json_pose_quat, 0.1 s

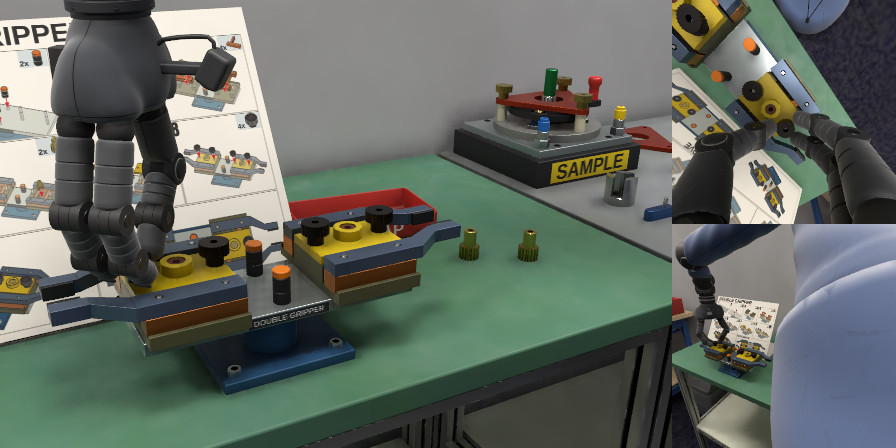R 675 222 121, 0 0 -100, -52 86 0, 19, tips 0 -21 177, 15 20 178, -15 19 178. Camera 179 495 362, 66 -65 -38, -70 -71 0
{"arm": {"position": [0.675, 0.222, 0.121], "rotation": [0.001, 0.268, -0.964, 0.001], "gripper": 0.019, "thumb": [0.000, -0.021, 0.177], "index": [0.015, 0.020, 0.178], "middle": [-0.015, 0.019, 0.178]}}

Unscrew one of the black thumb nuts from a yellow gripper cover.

{"arm": {"rotation": [0.001, 0.268, -0.963, 0.001], "gripper": 0.013, "thumb": [0.000, -0.020, 0.177], "index": [0.015, 0.014, 0.178], "middle": [-0.015, 0.016, 0.178]}}
